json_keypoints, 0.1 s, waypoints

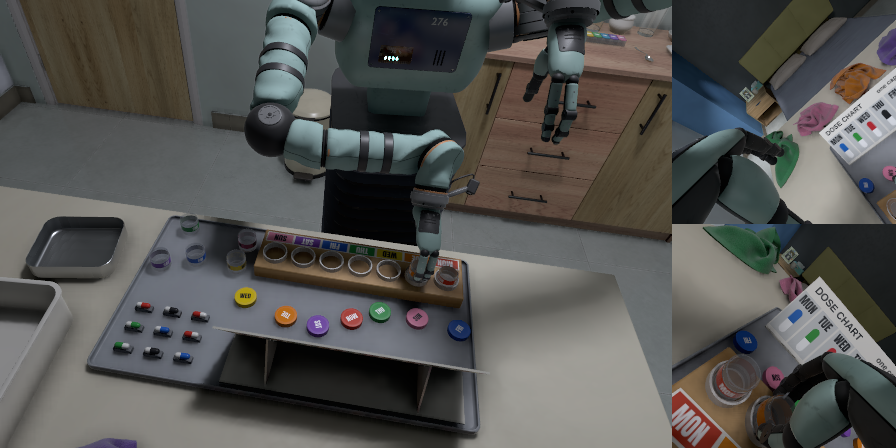R 476 12 65, 0 0 -100, 99 -15 0, 28, tips 14 19 104, 18 59 105, 3 61 105. L 474 108 391, 0 0 -100, -100 0 0, 81, tips 13 10 103, 18 -89 104, 3 -90 105. Base. Camera 1042 -196 721, -71 5 -70, 0 100 7
{"right": {"points": [475.8, 12.3, 185.3, 452.2, 15.7, 65.2, 499.8, 8.5, 65.3], "thumb": [13.9, 19.4, 104.1], "index": [18.1, 59.1, 105.3], "middle": [2.8, 61.2, 105.3]}, "left": {"points": [474.1, 108.2, 510.8, 423.5, 108.0, 390.9, 524.1, 108.1, 390.7], "thumb": [12.7, 10.3, 103.3], "index": [17.8, -89.0, 104.3], "middle": [3.4, -89.5, 105.2]}, "base": [0.0, 0.0, 0.000]}

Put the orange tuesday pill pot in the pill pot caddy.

{"right": {"points": [476.3, 11.8, 182.5, 451.5, 15.2, 62.6, 500.5, 8.3, 62.5], "thumb": [13.9, 18.5, 104.1], "index": [18.1, 60.1, 105.3], "middle": [2.8, 62.2, 105.3]}, "left": {"points": [473.9, 107.8, 510.9, 423.5, 107.8, 390.9, 524.1, 107.9, 390.8]}, "base": [-0.1, -0.1, 0.000]}
